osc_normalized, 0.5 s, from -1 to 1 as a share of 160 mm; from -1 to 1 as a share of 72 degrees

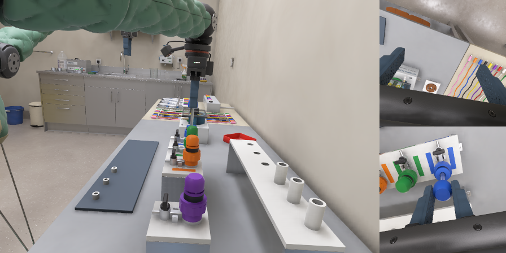R 803 -151 232, 0 0 -100, 13 99 0, 26. L 557 417 365, 0 0 -100, 0 100 0, 110. Base. Camera 701 -782 335, 15 95 -26, 99 -13 7

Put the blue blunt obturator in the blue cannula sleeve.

[0.002, 0.004, -0.301, 0.000, 0.000, 0.000, 0.97, 0.000, 0.000, 0.000, 0.000, 0.000, 0.000, -1.00, 0.000, 0.000, 0.000]
